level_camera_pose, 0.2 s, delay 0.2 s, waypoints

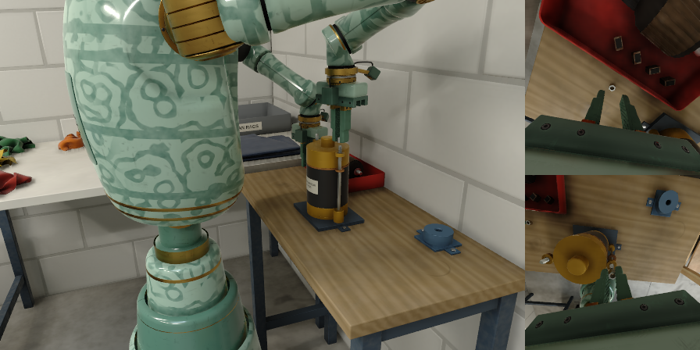R 166 240 894, 1 100 -2, 61 -2 -79, 12. L 126 402 1186, -2 100 -1, 61 0 -79, 29. Base. Camera 1243, -2 34 94, 100 4 0
R541560473501600498561498421012 L531600547498600499561500421029 B500500500

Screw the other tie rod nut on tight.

R541560473501600499562499421000 L531602547499600499561500421029
